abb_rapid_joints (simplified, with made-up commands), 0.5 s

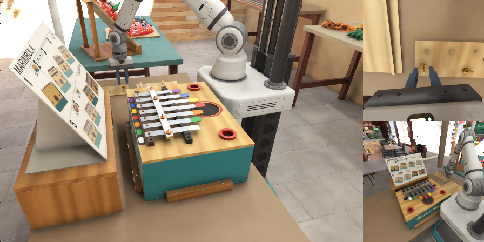R joints 37 45 105 0 30 -130, 481 -314 42, 0 0 -100, 100 7 0, 28. Torso joints 485. Base. Camera 593 983 609, -27 -80 -53, -95 31 1
MoveAbsJ [36.7,45.4,105.2,-0.3,29.6,-130.3], v10, fine, tool0;
g_MoveTo 27.6;
Set_torso [484.7];
Set_base [0.0,0.0,0.0];

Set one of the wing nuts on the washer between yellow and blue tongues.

MoveAbsJ [36.8,47.8,104.9,0.4,27.1,-131.2], v50, fine, tool0;
Set_base [-0.1,0.1,0.0];
